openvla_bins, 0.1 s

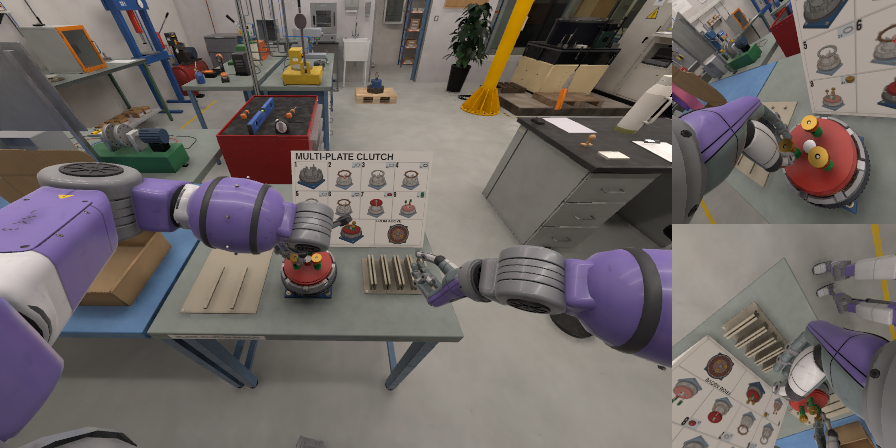R 185 92 500, -38 -38 85, -3 92 40, 14, tips 14 23 124, 24 50 125, 7 52 125, -10 43 56. L -102 84 563, 0 71 70, 69 51 -51, 17, tips 15 -31 124, 24 -63 125, 6 -63 125, -10 -40 63. Base. Head 14 45. Camera 1437, 0 -71 -70

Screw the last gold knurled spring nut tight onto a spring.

128 128 128 128 128 128 36 128 128 128 128 128 128 128 128 128 128 128 128 128 128 128 128 158 157 6 128 128 128 128 128 128 128 128 128 128 128 128 128 128 128 128 128
